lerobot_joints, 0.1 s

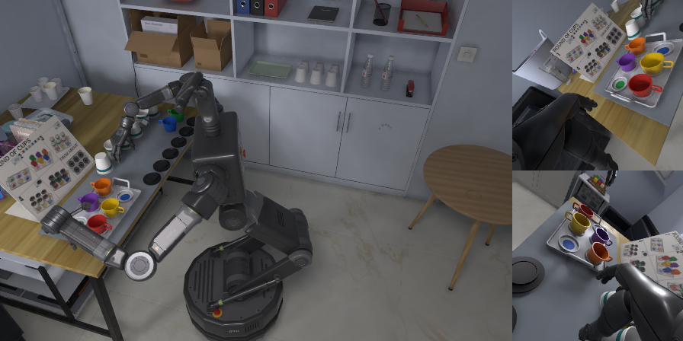R joints 88 72 -92 98 109 -49 -41, 483 -322 857, 3 -1 -100, 55 84 1, 89, tips 15 -5 124, 23 99 125, 6 98 125, -10 40 66, -21 39 59. L joints 66 45 -40 86 80 -81 -22, 569 248 935, 0 0 -100, -65 76 0, 96, tips 15 12 123, 21 -106 124, 4 -106 125, -13 -107 122, -28 -104 102. Torso joints 238. Base. Camera -85 1235 2094, -3 -75 -66, -100 5 -1
{"right_j1.pos": 88.2, "right_j2.pos": 72.2, "right_j3.pos": -92.4, "right_j4.pos": 98.2, "right_j5.pos": 108.8, "right_j6.pos": -49.4, "right_j7.pos": -40.9, "right_grip.pos": 93, "right_thumb_x.pos": 14.6, "right_thumb_y.pos": -5.5, "right_thumb_z.pos": 124.1, "right_index_x.pos": 23.5, "right_index_y.pos": 98.9, "right_index_z.pos": 125.4, "right_middle_x.pos": 6.4, "right_middle_y.pos": 98.4, "right_middle_z.pos": 125.4, "right_ring_x.pos": -9.7, "right_ring_y.pos": 39.9, "right_ring_z.pos": 66.0, "right_little_x.pos": -21.4, "right_little_y.pos": 39.0, "right_little_z.pos": 59.4, "left_j1.pos": 65.9, "left_j2.pos": 44.7, "left_j3.pos": -39.7, "left_j4.pos": 85.6, "left_j5.pos": 79.5, "left_j6.pos": -80.6, "left_j7.pos": -21.6, "left_grip.pos": 100, "left_thumb_x.pos": 15.1, "left_thumb_y.pos": 12.0, "left_thumb_z.pos": 123.1, "left_index_x.pos": 21.1, "left_index_y.pos": -105.7, "left_index_z.pos": 124.2, "left_middle_x.pos": 4.0, "left_middle_y.pos": -106.2, "left_middle_z.pos": 125.3, "left_ring_x.pos": -12.5, "left_ring_y.pos": -106.9, "left_ring_z.pos": 121.5, "left_little_x.pos": -28.1, "left_little_y.pos": -104.4, "left_little_z.pos": 102.2, "t1.pos": 238.2, "forward.pos": 0.0, "left.pos": 0.0, "turn_left.pos": 0.0}

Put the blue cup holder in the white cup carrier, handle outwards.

{"right_j1.pos": 88.1, "right_j2.pos": 80.4, "right_j3.pos": -93.3, "right_j4.pos": 103.9, "right_j5.pos": 100.5, "right_j6.pos": -45.1, "right_j7.pos": -26.3, "right_grip.pos": 93, "right_thumb_x.pos": 14.7, "right_thumb_y.pos": -6.0, "right_thumb_z.pos": 124.1, "right_index_x.pos": 23.4, "right_index_y.pos": 98.5, "right_index_z.pos": 125.3, "right_middle_x.pos": 6.3, "right_middle_y.pos": 98.6, "right_middle_z.pos": 125.4, "right_ring_x.pos": -9.8, "right_ring_y.pos": 40.2, "right_ring_z.pos": 65.8, "right_little_x.pos": -20.8, "right_little_y.pos": 39.2, "right_little_z.pos": 58.8, "left_j1.pos": 66.0, "left_j2.pos": 44.7, "left_j3.pos": -39.7, "left_j4.pos": 85.5, "left_j5.pos": 79.5, "left_j6.pos": -80.6, "left_j7.pos": -21.7, "left_grip.pos": 100, "left_thumb_x.pos": 15.1, "left_thumb_y.pos": 12.0, "left_thumb_z.pos": 123.1, "left_index_x.pos": 21.1, "left_index_y.pos": -105.7, "left_index_z.pos": 124.2, "left_middle_x.pos": 4.0, "left_middle_y.pos": -106.2, "left_middle_z.pos": 125.3, "left_ring_x.pos": -12.5, "left_ring_y.pos": -106.9, "left_ring_z.pos": 121.5, "left_little_x.pos": -28.1, "left_little_y.pos": -104.4, "left_little_z.pos": 102.2, "t1.pos": 238.2, "forward.pos": 0.0, "left.pos": 0.0, "turn_left.pos": 0.0}
